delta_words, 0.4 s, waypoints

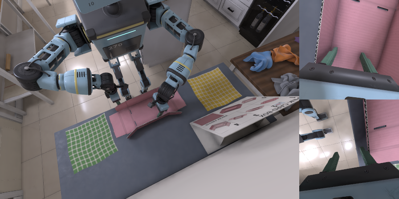R -257 781 401, 0 100 1, 41 1 -91, 66. L -9 801 328, -28 95 -13, -41 0 91, 70. Base. Camera 819, -5 89 45, 100 6 0

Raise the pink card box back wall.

R right 17 down 1 near 39 open 1 L down 10 away 2 tipaway 0 open 1 B500500500
